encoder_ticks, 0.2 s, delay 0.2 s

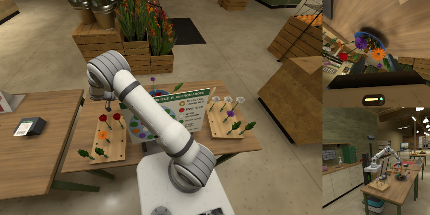R joints -38 52 90 -51 67 104, 587 212 181, 27 -70 -66, 60 66 -45, 69. Torso joints 608. Base. Head -14 54. Camera -5 133 830, 57 -14 -81, -24 -97 0
1613,2635,3077,1469,2816,3226,69,608,0,0,2048,1893,2661

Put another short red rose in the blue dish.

1556,2504,3203,1574,2697,3340,68,608,0,0,2048,1893,2661
